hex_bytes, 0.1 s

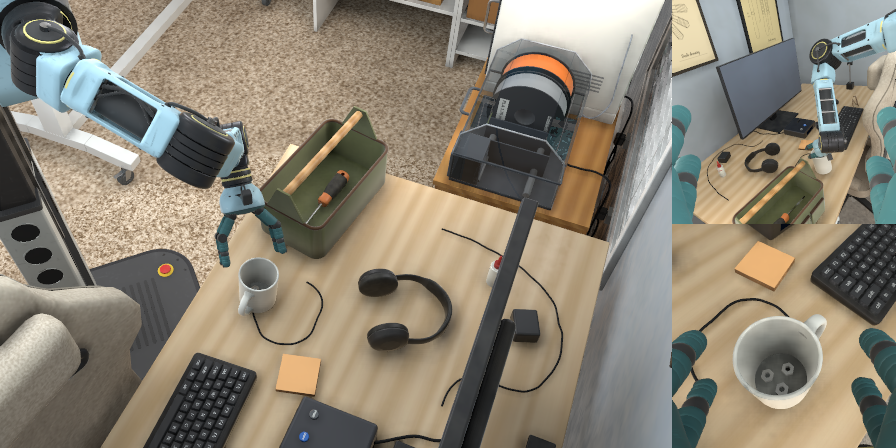R -165 1158 810, 19 69 -70, -94 -8 -34, 96, tips 19 -56 132, 19 56 133, -19 56 133, -19 -56 133. L -179 718 1347, 19 7 -98, -97 18 -17, 112, tips 19 66 131, 19 -66 131, -19 -66 131, -19 66 131. Camera 1298, 0 80 60, 100 0 0

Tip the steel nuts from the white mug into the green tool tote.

7AD7F287F80080080022080081F8048007E07F88007E07F88008207F8800800800800800800000800800800800800800800800800800800800
